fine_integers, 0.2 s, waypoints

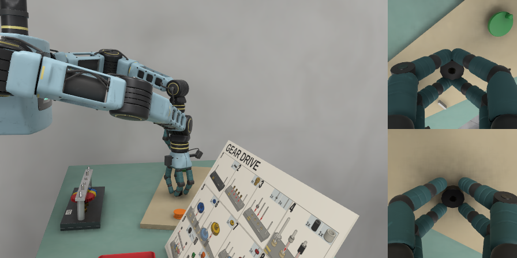R 505 63 33, 0 0 -100, 36 -93 0, 12, tips 19 -14 131, 19 15 131, -19 15 131, -19 -15 131. L 530 238 139, 0 0 -100, 81 59 0, 0, tips 20 6 129, 19 -8 129, -19 -6 128, -19 6 129. Base. Camera 274 -947 424, 26 95 -17, 97 -26 3
50523,6309,3296,30868,5742,21,1250,1875,-1385,13142,1857,1485,13148,-1857,1547,13111,-1857,-1527,13110,53035,23753,13865,-14292,-27951,34,0,1980,592,12882,1857,-752,12931,-1857,-614,12842,-1857,580,12868,0,0,0

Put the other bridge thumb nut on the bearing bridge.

50523,6310,3045,30866,5744,5,479,1875,-1061,13144,1857,1101,13149,-1857,1226,13113,-1857,-1206,13111,53037,23767,13865,-14290,-27952,36,0,1878,54,12621,1857,367,12423,-1857,276,12379,-1857,-410,12393,-5,1,-1
